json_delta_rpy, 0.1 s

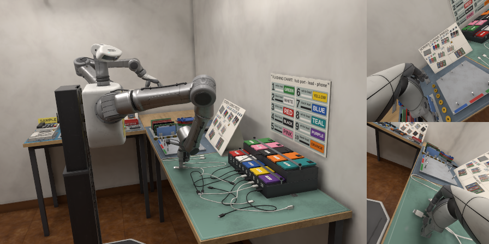R 404 -51 13, -14 2 -99, 32 95 -3, 7, tips 17 34 123, 18 67 123, 7 47 80, -11 43 71. L 355 449 333, 0 0 -100, -100 0 0, 104, tips 9 10 133, 25 -112 135, 6 -113 135, -11 -113 131. Base. Camera 86 -1536 633, 22 95 -24, 97 -24 -5

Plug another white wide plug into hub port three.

{"right": {"position": {"x": -0.1, "y": -0.5, "z": -3.0}}}
